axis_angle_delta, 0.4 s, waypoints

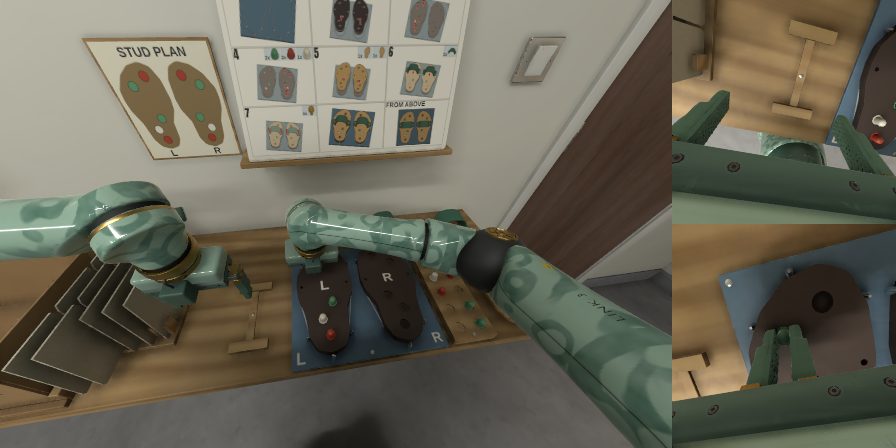R 525 57 35, 25 4 -97, 15 -99 0, 13. L 386 222 138, 14 1 -99, 15 -99 1, 110. Base. Head 0 43. Camera 176 0 508, 74 0 -68, 0 -100 0

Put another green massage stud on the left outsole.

right position: 0.0 0.0 0.1; rotation: 0.11 -0.44 -0.89 0.9; gripper: 3.9
left position: -0.1 0.0 0.0; rotation: -0.20 0.97 0.11 0.8; gripper: 11.0
base: 0.0 0.0 0.0
head: -0.1 0.0
